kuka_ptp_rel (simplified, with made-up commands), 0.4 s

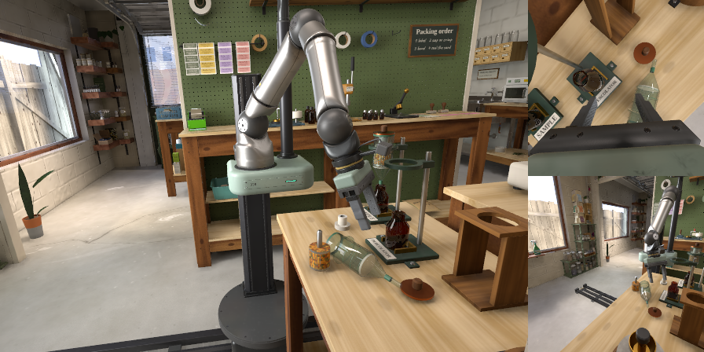R joints -39 38 -30 108 63 36 -81, 563 202 106, 21 31 -93, 72 -69 -7, 69. Torso joints 531. Base. Camera 1150 -116 394, -95 13 -27, 14 99 -5

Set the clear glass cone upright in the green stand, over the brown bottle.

PTP_REL {A1 -5.59, A2 6.80, A3 -10.83, A4 -7.82, A5 -10.74, A6 8.87, A7 22.62}
